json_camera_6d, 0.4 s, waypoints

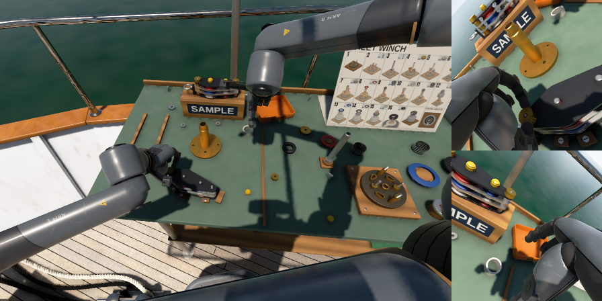R 93 -128 643, 0 59 81, 26 -78 57, 71, tips 17 -13 122, 29 105 124, 6 44 75, -13 40 67. L -174 64 632, -3 59 81, -25 78 -58, 8, tips 16 -29 108, 25 -63 107, 6 -44 64, -13 -41 58. Base. Head -10 54. Camera 609, 0 -59 -81
{"right": {"position": [0.093, -0.128, 0.643], "rotation": [-0.967, -0.205, 0.154, 0.256, -0.781, 0.569], "gripper": 0.071, "thumb": [0.017, -0.013, 0.122], "index": [0.029, 0.105, 0.124], "middle": [0.006, 0.044, 0.075], "ring": [-0.013, 0.040, 0.067]}, "left": {"position": [-0.174, 0.064, 0.632], "rotation": [0.967, 0.220, -0.130, -0.254, 0.775, -0.579], "gripper": 0.008, "thumb": [0.016, -0.029, 0.108], "index": [0.025, -0.063, 0.107], "middle": [0.006, -0.044, 0.064], "ring": [-0.013, -0.041, 0.058]}, "base": [0.000, 0.000, 0.000], "head": [-0.173, 0.942]}

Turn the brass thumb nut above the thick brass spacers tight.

{"right": {"position": [0.093, -0.129, 0.644], "rotation": [-0.967, -0.205, 0.154, 0.256, -0.781, 0.570], "gripper": 0.071, "thumb": [0.017, -0.013, 0.122], "index": [0.029, 0.105, 0.124], "middle": [0.006, 0.044, 0.076], "ring": [-0.013, 0.040, 0.067]}, "left": {"position": [-0.174, 0.062, 0.634], "rotation": [0.530, 0.689, -0.493, -0.847, 0.414, -0.332], "gripper": 0.000, "thumb": [0.020, -0.047, 0.099], "index": [0.024, -0.047, 0.100], "middle": [0.006, -0.045, 0.064], "ring": [-0.013, -0.042, 0.057]}, "base": [0.000, 0.000, -0.001], "head": [-0.173, 0.942]}
